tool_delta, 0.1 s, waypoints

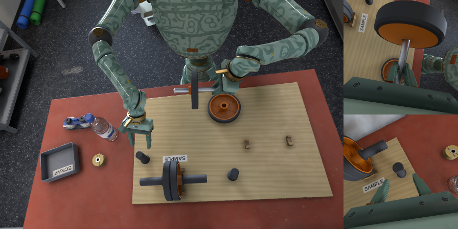R -271 827 247, -11 83 -55, -98 1 20, 62. L 44 735 423, -44 90 6, 2 -6 100, 17. Base. Camera 937, -15 90 41, 99 17 0

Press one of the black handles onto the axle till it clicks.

R500499499500500500500 L500500500500500500483 B500500500
